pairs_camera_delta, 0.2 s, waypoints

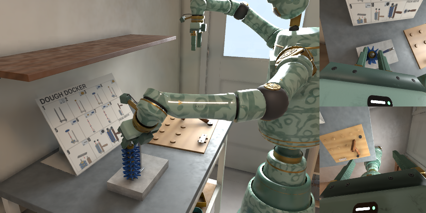R 190 -311 1337, 1 93 36, 36 -34 87, 110. L -92 111 795, -39 55 74, 79 -22 57, 29. Base. Camera 552, -1 -93 -36

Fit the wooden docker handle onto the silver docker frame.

R: position x=+0 y=+0 z=+0 | L: position x=+1 y=-12 z=-2 rotation rx=-1.3 ry=+4.1 rz=+0.6 grip=+4
